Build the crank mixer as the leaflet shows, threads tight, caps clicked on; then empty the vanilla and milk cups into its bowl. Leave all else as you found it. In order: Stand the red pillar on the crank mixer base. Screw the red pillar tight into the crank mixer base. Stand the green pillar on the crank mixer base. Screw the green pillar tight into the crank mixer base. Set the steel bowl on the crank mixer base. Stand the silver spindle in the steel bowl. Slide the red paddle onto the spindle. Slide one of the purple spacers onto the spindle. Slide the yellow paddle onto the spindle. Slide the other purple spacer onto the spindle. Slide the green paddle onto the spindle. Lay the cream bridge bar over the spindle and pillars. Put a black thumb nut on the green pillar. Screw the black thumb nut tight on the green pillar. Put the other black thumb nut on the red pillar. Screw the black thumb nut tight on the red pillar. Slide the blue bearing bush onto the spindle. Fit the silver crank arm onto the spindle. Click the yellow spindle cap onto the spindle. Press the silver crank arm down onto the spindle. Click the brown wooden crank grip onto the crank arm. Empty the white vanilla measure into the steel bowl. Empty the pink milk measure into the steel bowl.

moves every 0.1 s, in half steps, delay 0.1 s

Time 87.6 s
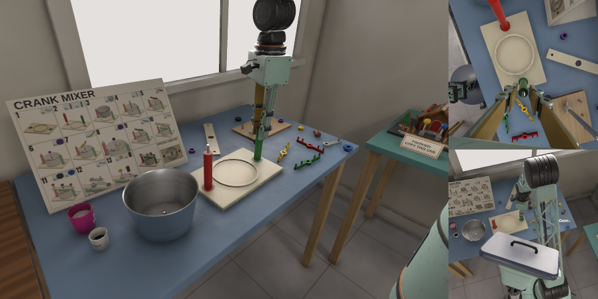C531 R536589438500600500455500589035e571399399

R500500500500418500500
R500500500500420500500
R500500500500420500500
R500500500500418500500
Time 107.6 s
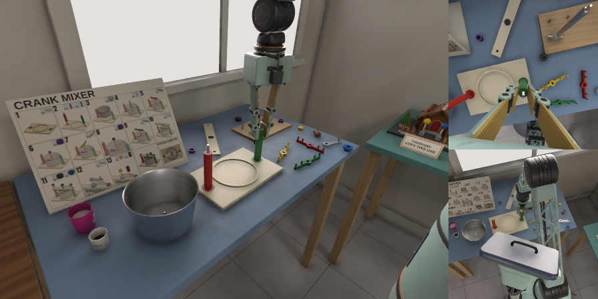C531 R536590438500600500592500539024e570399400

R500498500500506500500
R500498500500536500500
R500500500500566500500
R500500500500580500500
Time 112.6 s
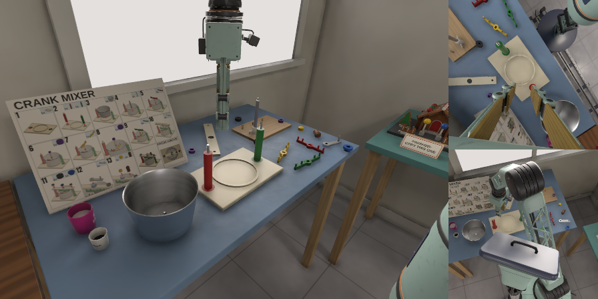C531 R501570412501600495498495400045e561393376

R395528422489502505500
R399532424489502505500
R415540438491502504500
R435544451491502504500
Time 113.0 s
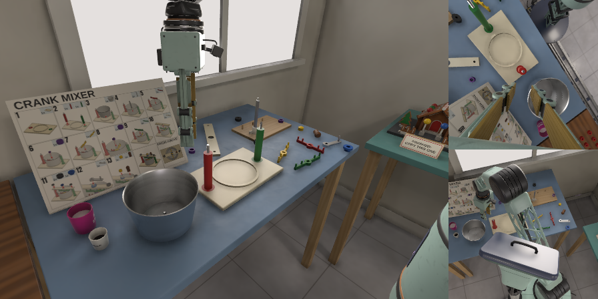C531 R480575396501599489497489401045e546401371

R462542470
R481536486
R494524494
R497516499
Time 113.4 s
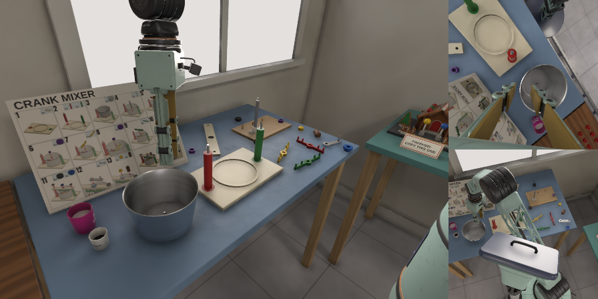C531 R470584389501599485496485401045e536408371

R500508500
hold
hold
hold
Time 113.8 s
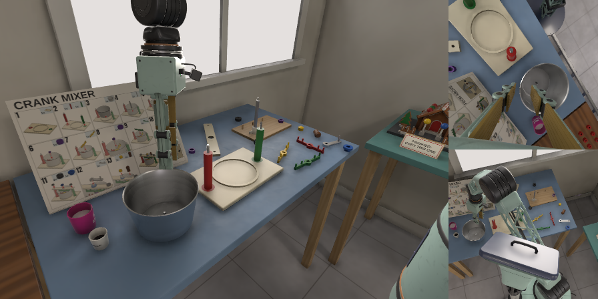C531 R470586389500599485496485401045e536409371

R500524500
R500546500
R498556501
R500548500
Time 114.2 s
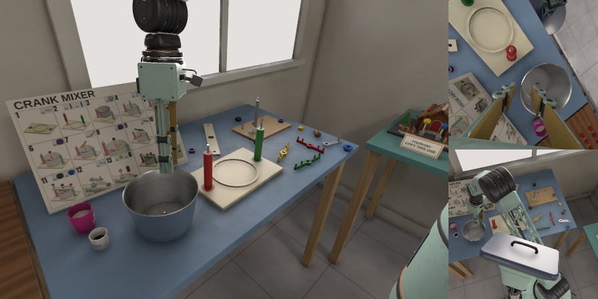C531 R470592389500599485496485401045e532413373

R500534500501502502500
R500520500
R500506500
hold
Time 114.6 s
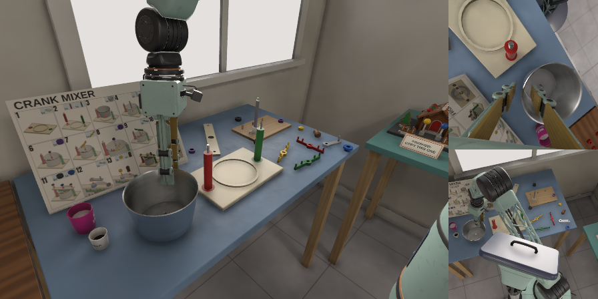C531 R470598389499599485495485401045e529416374

hold
R500500500500500500460
R500502500500500500460
R500502500500500500460
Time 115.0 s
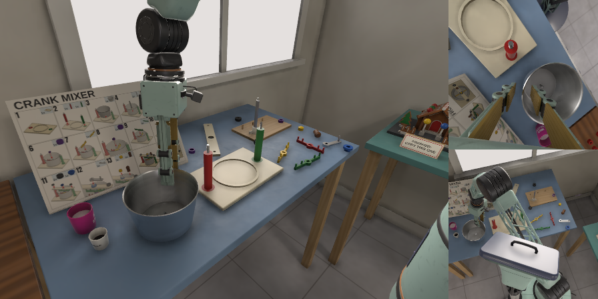C531 R470598389499599485495485401045e529416374

R500500500500500500460
hold
hold
hold
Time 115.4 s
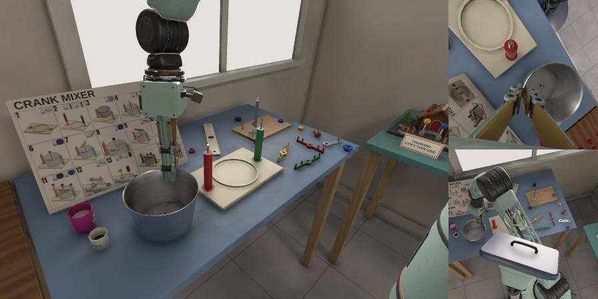C531 R470599389499599485495485401004e529416374

hold
hold
hold
R500476500
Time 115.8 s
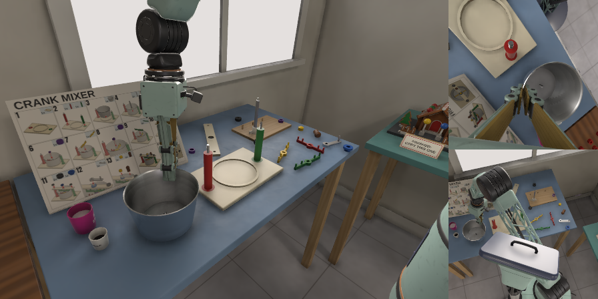C531 R470599389499599484495484401004e529416375

R500448500
R502412499
R500392500500498500500
R504378502497486499500
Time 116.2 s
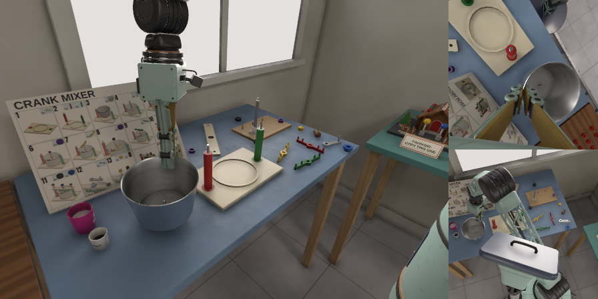C531 R470582389499599486496486401004e538407370

R503380505496470498500
R510394512498446497500
R520406520498426497500
R533420533498416497500
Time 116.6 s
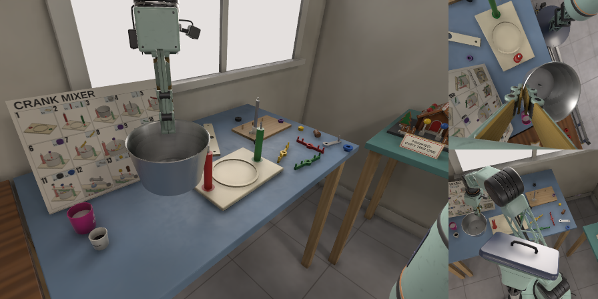C531 R472559391505599487533486407004e548397365

R545434545498414497500
R556456557498416497500
R563480564498414494500
R563510564498414494500
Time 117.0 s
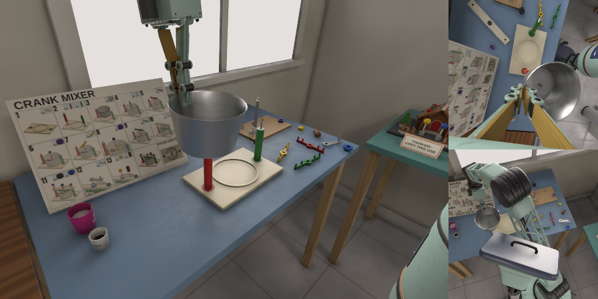C531 R483549402513599492582485445004e555393366

R558536558498414494500
R547562548498416494500
R535580537498418494500
R521600522500438493500
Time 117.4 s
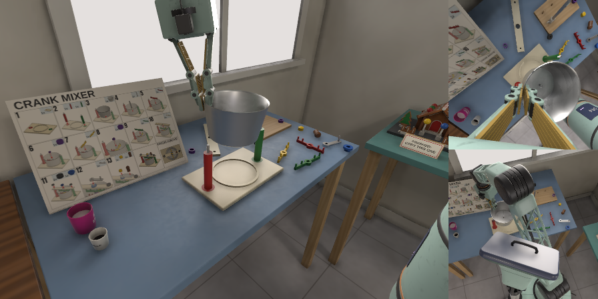C531 R493561413517598501598483503004e553396371

R511612510501460494500
R502608503501482497500
R500592500
R502568499
